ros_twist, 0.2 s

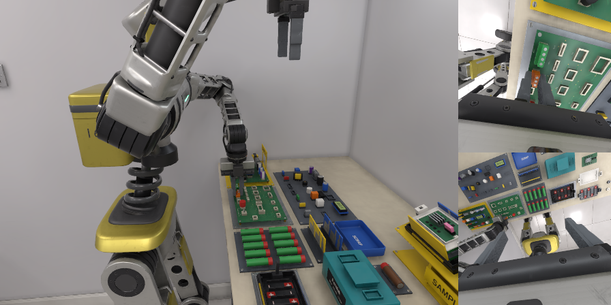R 340 -37 497, 0 0 -100, 0 -100 0, 110. L 239 217 34, 0 0 -100, 100 5 0, 13. Base. Camera 197 -693 523, 2 94 -35, 100 -3 -3

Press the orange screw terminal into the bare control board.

right_twist: {linear: {x: 0.000, y: 0.000, z: 0.000}, angular: {x: 0.00, y: 0.00, z: 0.00}}
right_gripper: {position: 0.110}
left_twist: {linear: {x: 0.001, y: -0.002, z: -0.007}, angular: {x: 0.00, y: 0.00, z: 0.00}}
left_gripper: {position: 0.028}
cmd_vel: {linear: {x: 0.000, y: 0.000}, angular: {z: 0.00}}
